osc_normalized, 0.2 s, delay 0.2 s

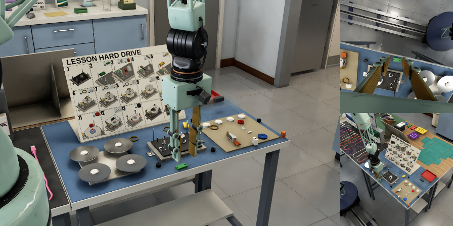R 663 66 62, 0 0 -100, -95 31 0, 46. Base. Camera -110 -517 665, 69 57 -44, 64 -77 0

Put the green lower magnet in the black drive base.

[-0.003, 0.000, -0.004, 0.000, 0.000, 0.000, 0.47, 0.000, 0.000, 0.000]
